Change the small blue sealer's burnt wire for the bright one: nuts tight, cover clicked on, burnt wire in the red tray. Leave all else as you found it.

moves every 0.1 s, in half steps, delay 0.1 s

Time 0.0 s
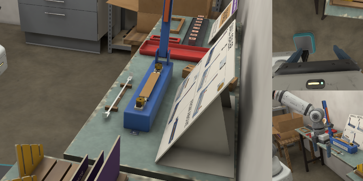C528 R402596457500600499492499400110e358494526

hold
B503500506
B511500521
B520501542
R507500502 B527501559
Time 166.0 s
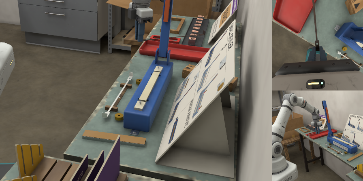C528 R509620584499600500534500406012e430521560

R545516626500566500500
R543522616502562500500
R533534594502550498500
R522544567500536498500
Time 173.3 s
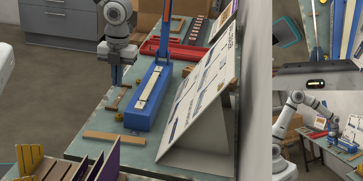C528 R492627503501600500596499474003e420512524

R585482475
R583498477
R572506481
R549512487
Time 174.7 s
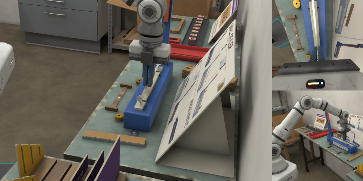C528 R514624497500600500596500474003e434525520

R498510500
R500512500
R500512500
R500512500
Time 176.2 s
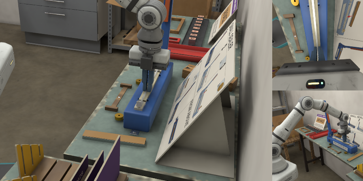C528 R514629497500600500597500474006e435527519

hold
hold
R500494500500500500522
R500474500
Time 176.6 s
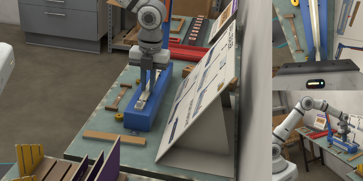C528 R514628497500600500597500474022e435527519

R499452504500506500500
R496448525500526500500
R493462550500552500500
R490480579500580502500
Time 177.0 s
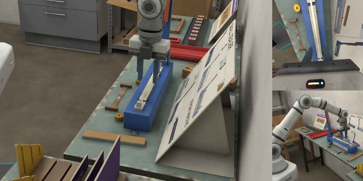C528 R514621500500600500593500464035e432524521

R487490598500602502500
R485496608500616502500
R483500611500620500500
R485508608500616500500
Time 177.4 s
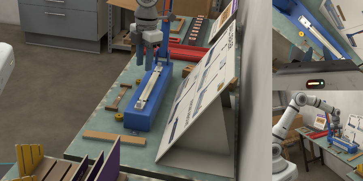C528 R511619519500600500548500412035e429519530

R485518600500606500500
R489538577500584502500
R493552554500560502500
R497556527500532500500
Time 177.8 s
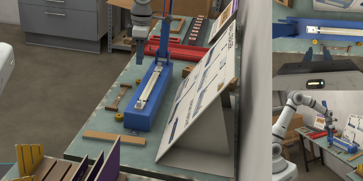C528 R508624537500600500484500401035e428517538

R500544510500514500500
R498526500
R500510500502500500500
hold
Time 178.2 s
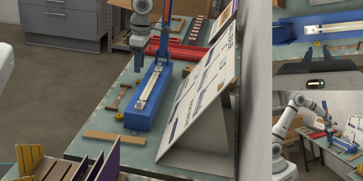C528 R508632539500600500474500404035e432520540

hold
hold
R500512500500516500497
R500526500500530500500
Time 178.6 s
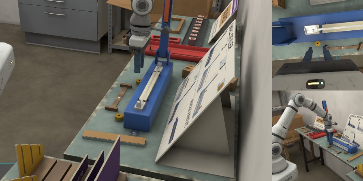C528 R508632540500600500471500404035e432520540

R500542502500534500500
R500546502500528500500
R500542500500516500500
R500536500
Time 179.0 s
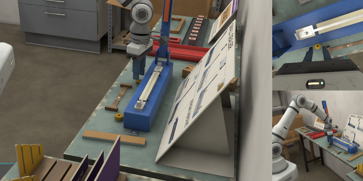C528 R508640540500600500454500411032e435523540

R500522500500502500500
R498512500
hold
hold
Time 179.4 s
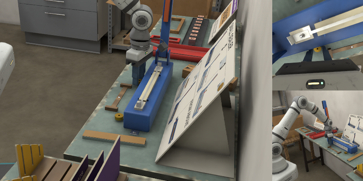C528 R508644540500600500452500412032e437526540

R500498500500500500483
hold
hold
R500500500
hold
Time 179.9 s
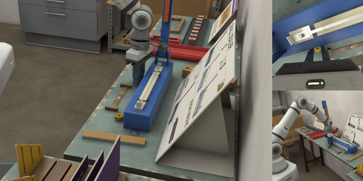C528 R508644540500600500452500412024e437526540

hold
R500472500
R500440500
R500410500500498498500
R500402500500496500500
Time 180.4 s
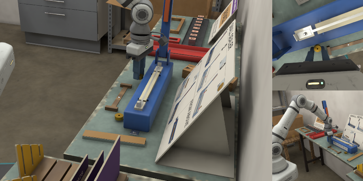C528 R508634540500600500453500412024e433521540

R506410499500482500500
R510426498500462500500
R515448495500436500500
R519466495500414500500
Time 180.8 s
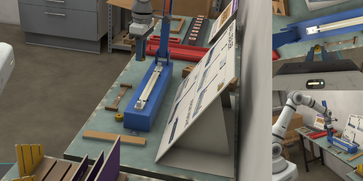C528 R509620540500600500469500405024e428517540

R521484494500400500500
R524494496500392500500
R523498494500390500500
R525500494500388500500
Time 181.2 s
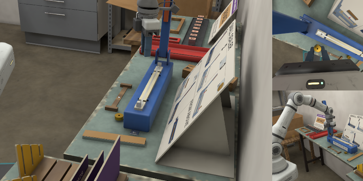C528 R514616539500600500537500407024e429518539

R525500494500388498500
R525498494502388498500
R523498494502390500500
R523500494500390500500
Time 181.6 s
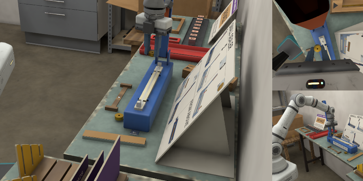C528 R519616537500600500591500458024e433521539

R524500496500394498500
R522500496500400498500
R517498495502414500500
R515498495500430500500
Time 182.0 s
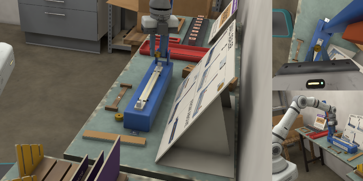C528 R523617536500600500596500528024e436525539

R511498496500448500500
R508498499500462500500
R502500500500480500500
R500500500
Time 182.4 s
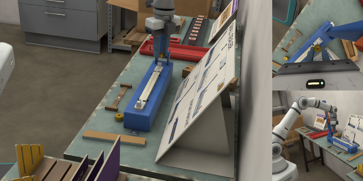C528 R525616536500600500581500558024e438527538

hold
R500498500500500500500
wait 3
R498516500
R496530501
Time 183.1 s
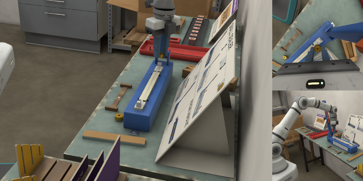C528 R526616536500600500581500559024e438527538

R496536501
R500528502
R500522500
R500518500
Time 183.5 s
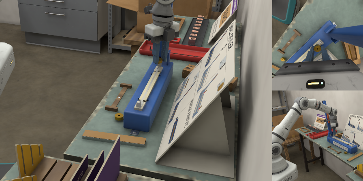C528 R525622536500600500581500559024e439528538

R500514500
R498512500
R498510500
R500508500
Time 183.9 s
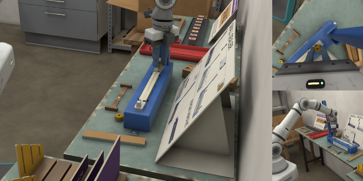C528 R525626536500600500581500559024e440530538

R498504500
hold
hold
R498504500500548500506
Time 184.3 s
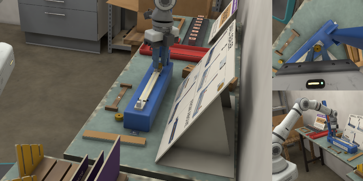C528 R525626536500600500581500559024e440530538

R496504499500598500500
R494504499500628500500
R494504501500632502500
R494504501500632502500
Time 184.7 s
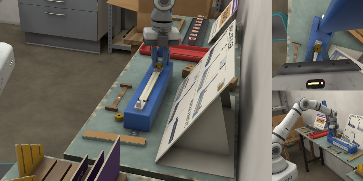C528 R525626536501600500600499500024e440529538

R494504503500632502500
R494504503500632502500
R496504503500616502510
R498504502500532502505
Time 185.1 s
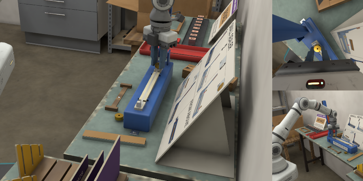C528 R524626536501600500562500422024e440529538

R500504498500440500500
R502504498500384500500
R504498497500370500500
R504496499500370500500
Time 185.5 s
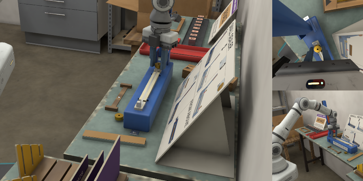C528 R524627536500600500587500451029e440529538

R504498499500370500500
R504498499500370500500
R504498501502384500490
R502500502502468500500
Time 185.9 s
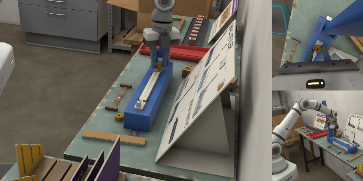C528 R525626536500600500589500545029e441530538

R498500498500562500500
R494500499498618500500
R494500499498630500500
R494500501498630500500
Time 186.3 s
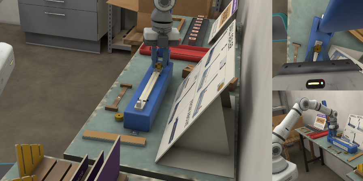C528 R525627536500600500599500488025e440529538

R494500501500630500500
R494500503500630502500
R496500503500614502510
R498500500500532502505
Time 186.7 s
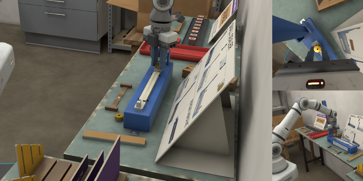C528 R524627536500600500562500422024e440529538

R500500498500440500500
R502498498500382500500
R504498497500370500500
R504498499502370500500
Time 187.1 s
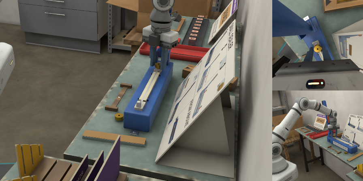C528 R524627536500600500587500451029e440529538

R504500499502370500500
R504500499502370500500
R504500501500386498490
R502500500500468498500
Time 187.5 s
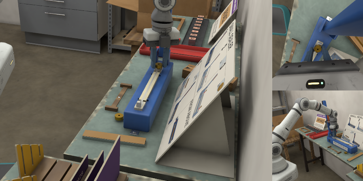C528 R525627536500600500593500537029e440530538

R498500500500560500500
R496500499500618500500
R494500499498630500500
R494500501498630502500
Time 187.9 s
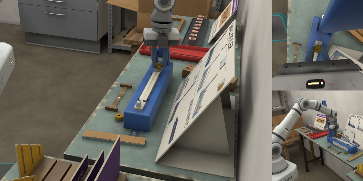C528 R525627536501600500600499499025e440529538

R494500501500630502500
R494500503500630500500
R496500503500614500510
R498498500500532502505
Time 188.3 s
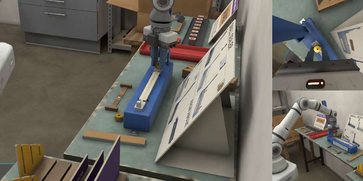C528 R524627536501600500562499422025e440529538

R500498498500440502500
R502498498500384500500
R504500497502370500500
R504500499502368500500
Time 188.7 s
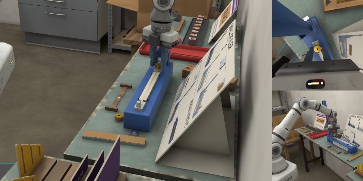C528 R524627536500600500587500451030e440529538

R506500499500370500500
R504500501500370498500
R504500501502378498500
R502500500502418500500
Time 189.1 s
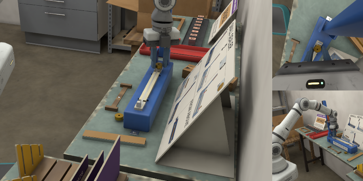C528 R525627536500600500589500546030e440530538

hold
hold
R498500500500500500500
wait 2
R500498500500550500490
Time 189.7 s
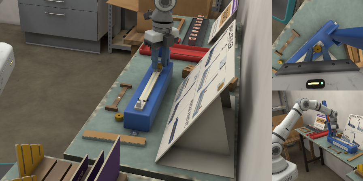C528 R525627536500600500580500560030e441530538

R498498498498600500500
R496500499498628500500
R494500499498630500500
R494500501500630500500
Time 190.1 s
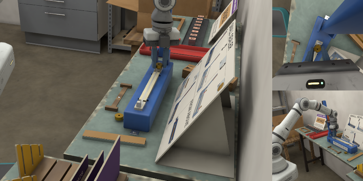C528 R525627536500600500599500510025e440530538

R494500501500630500500
R494500503500630502500
R494500503500614502510
R496500501500532502505
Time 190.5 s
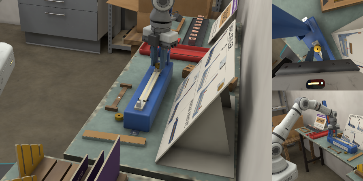C528 R524627536500600500570500429025e440529538

R500500498500440500500
R502500498500382500500
R506498497500370500500
R506500499500370500500
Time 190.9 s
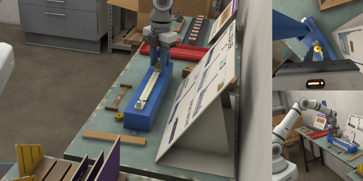C528 R524627536500600500581500442030e440529538

R504500499502370500500
R504500501502368500500
R504498501500386498490
R502500500500468498500
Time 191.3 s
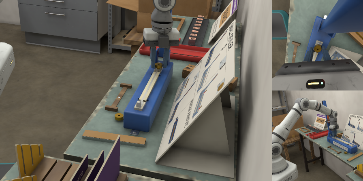C528 R525627536500600500593500538030e441530538

R498500498500562500500
R496500499500618500500
R494500499500630500500
R494500501498630500500
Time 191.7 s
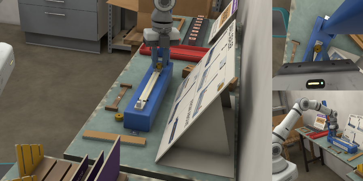C528 R525627536500600500600500510024e440529538

R494500501500630502500
R494500503500630502500
R494500503500614502510
R496500501500532502505
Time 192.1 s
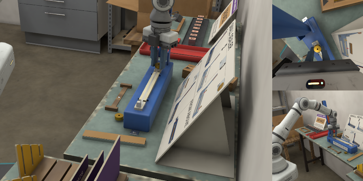C528 R524627536501600500562500422024e440529538

R500500498500440500500
R504498497500382500500
R504498497500370500500
R504498499500370500500
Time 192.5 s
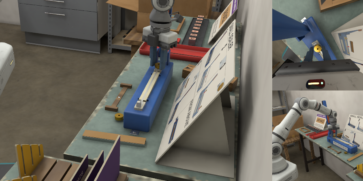C528 R524627536500600500587500452029e440529538

R506500499502370500500
R506500501502370500500
R504500501500386500490
R500500500500468500500
